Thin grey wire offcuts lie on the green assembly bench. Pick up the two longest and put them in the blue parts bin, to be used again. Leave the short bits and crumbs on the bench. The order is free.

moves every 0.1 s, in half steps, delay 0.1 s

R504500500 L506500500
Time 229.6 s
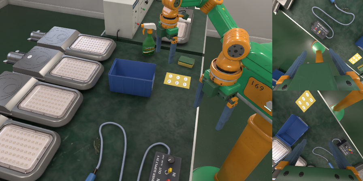C544 R530633445500600500550500413080e573585470 L551619353501600500450501587080e596582344

R498504494496490502500
R490508486488476506500
R484512480484468508500 L504502498
R482514478486466510500
R482514478488468514500
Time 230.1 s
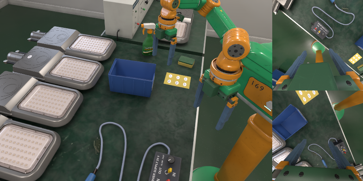C544 R526636441496599489567495426080e571590472 L551619353501600500450501587080e596582344

R482512476488468516500
R480512476488466518500
R478512476490466520500
R476510474492468520500
R476510472494470522500
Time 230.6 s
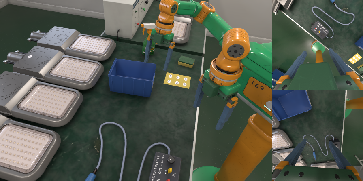C544 R519640434484596476589503454080e569598475 L551619353501600500450501587080e596582344

R474510470496472526500
R472510470498472528500
R472508470500472528500
R470506470504474528500
R468506470506476530500
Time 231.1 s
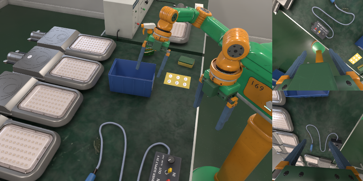C544 R510642427467590470594527478080e568605475 L551619353501600500450501587080e596582344

R466506468508478530500
R466506468510478530500
R466504466512480530500
R466502466516482532500
R468500466518484532500
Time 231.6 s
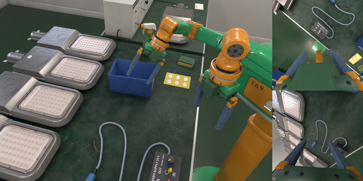C544 R501644419451582473586551499080e561618469 L551619353501600500450501587080e596582344

R470500468520484530500
R468500468522484528500
R468498468524484526500
R470498470524486526500
R472498470526486526500
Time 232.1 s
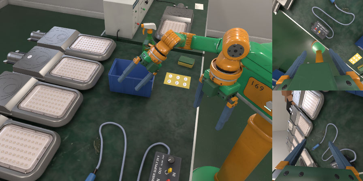C544 R490645410433572482567569527080e554625460 L551619353501600500450501587080e596582344

R472498470528488524500
R472496472530488522500
R474496472530488522500
R474498472532488520500
R474498474532488518500
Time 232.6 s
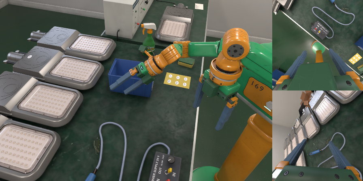C544 R482644402422562493549568555080e548627449 L551619353501600500450501587080e596582344

R476496474532488516500
R476496474534488516500
R476494474534488516500
R478494476534488514500
R478496476536488512500
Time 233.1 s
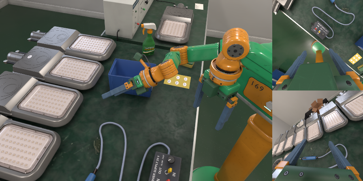C544 R475643395415553501535553577080e545627438 L551619353501600500450501587080e596582344

R478496476536488510500
R478496476536488508500
R480496476536488508500
R480496478536490508500
R480494478538490506500
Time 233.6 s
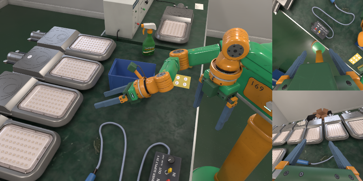C544 R468642388411545509522525594080e544624427 L551619353501600500450501587080e596582344

R480494478538490504500
R480496476536488502500
R488496484526492502500
R498498496512496502500
hold
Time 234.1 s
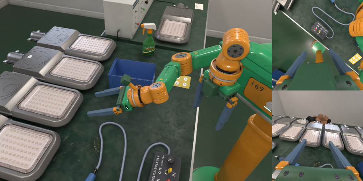C544 R463641383409540513514500599080e544621418 L551619353501600500450501587080e596582344

hold
hold
hold
hold
R506500500
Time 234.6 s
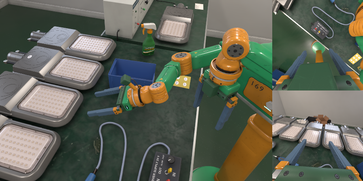C544 R463641383409540513514500599080e544621418 L551619353501600500450501587080e596582344

hold
hold
hold
R504500500
R504504500 L506506500e500508500
R504512500e502514494 L506514500e500516498
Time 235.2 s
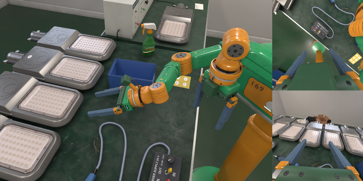C544 R463642383409540513514500599080e544622419 L551620353501600500450501587080e596582344

R504520500e500522494 L506524498e500526500
R504530500e500530494 L506532498e500534502
R504538500e500538496 L506540500e500540496
R504544500e502542496 L506548500e500542486
R504546500e502542496 L506548498e500542486
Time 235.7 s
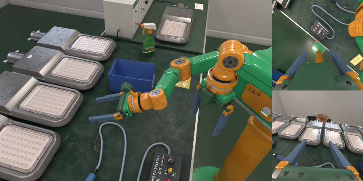C544 R463651383409540513514500599080e544631418 L551629353501600500450501587080e596591342

R504540500e502538494 L506542498e500540494
R504532500e500534494 L506536500e500538502
R504532500e500534496 L506536500e500538502
R504534500e500536496 L506536500e500538502
R504534500e500536494 L506536500e498540504
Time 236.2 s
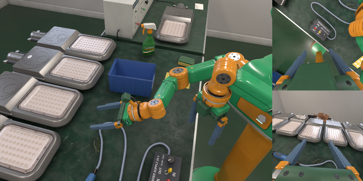C544 R463663383409540513514500599080e544641418 L551641353501600500450501587080e596601341

R504536500e500538494 L506538500e498542500
R504536500e500538496 L506540498e500540500
R504536500e500538496 L506540498e500540504
R504538500e500540496 L506540500e498544502
R504538500e500540494 L504540500e498544502
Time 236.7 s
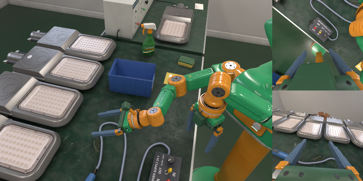C544 R463674383409540513514500599080e544652418 L551652353501600500450501587080e596612341

R504536500e500538494 L504538500e498540502
R504536500e500536496 L506538500e500538500
R504536500e500536496 L506538498e500540502
R504534500e500538496 L506538498e498542506
R504538500e500540496 L504540500e498544504
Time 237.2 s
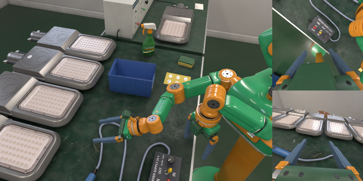C544 R463683383409540513514500599080e544662418 L551661353501600500450501587080e597622342

R504540500e502540496 L504542500e498542500
R504538500e500538496 L506538500e498540500
R504536500e500538496 L506536500e498540502
R504534500e500538496 L504538500e498540502
R502534500e500536496 L504538498e498538502
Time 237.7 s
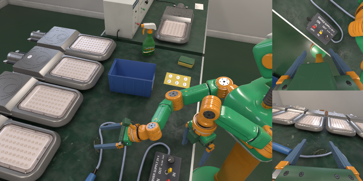C544 R463694383409540513514500599080e544673418 L551672353501600500450501587080e596633342

R502536500e500536496 L504538498e500538500
R504536500e500536496 L506538500e500540500
R504536500e500538496 L506538500e498542502
R504536500e500540496 L504538500e498542504
R504534500e500536496 L504536500e498540508
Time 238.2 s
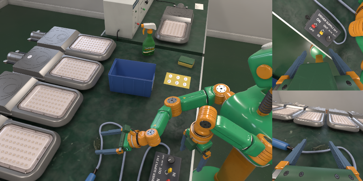C544 R463704383409540513514500599080e544684418 L551682353501600500450501587080e596643342

R502524500e500532496 L504528498e498538518
R502514500e500522496 L506516498e498528516
R504506500e500510496 L506508500e498514508
hold
hold
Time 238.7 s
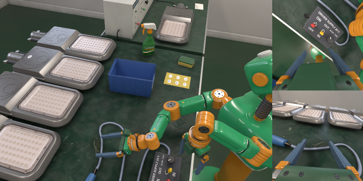C544 R463708383409540513514500599080e544688418 L552686353501600500450501587080e596649344

hold
R486508508500502500460
R472512516500504498460
R470512516500504500460
R476510512500504500473
R486514508
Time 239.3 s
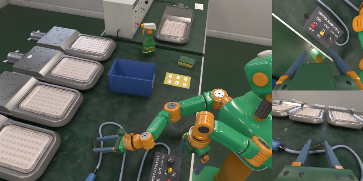C544 R456711387410541516518500598027e545687414 L551686353501600500450501587080e596649344

R494516504
hold
hold
hold
hold
R504506500
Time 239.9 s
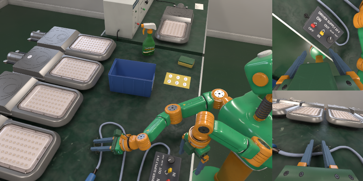C544 R455713387410541516518500598027e545688413 L551686353501600500450501587080e596649344

R504512500
R504510500
R504506500
R504504500
hold
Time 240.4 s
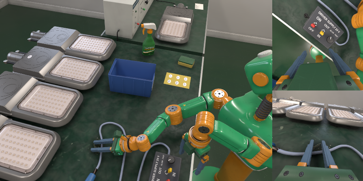C544 R455715387410541516518500598027e546689413 L552686353501600500450501587080e596649344

hold
R504502500
R504498500
R500498500
R496498500 L504500500
R494498498500498500500
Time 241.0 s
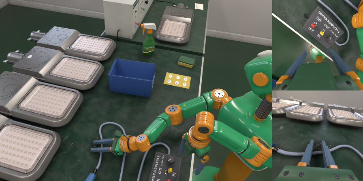C544 R454715387410541516518500598027e546688412 L552686353501600500450501587080e596649344

R492498496500496500500
R492498494500492500500
R494498494500490502500
R498498498500492502500
hold
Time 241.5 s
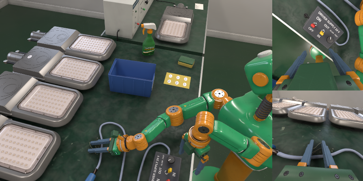C544 R451715386409541511512500599027e546688411 L551686353501600500450501587080e596649344

hold
hold
hold
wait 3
R502498498500494500500
R498498494500490500500
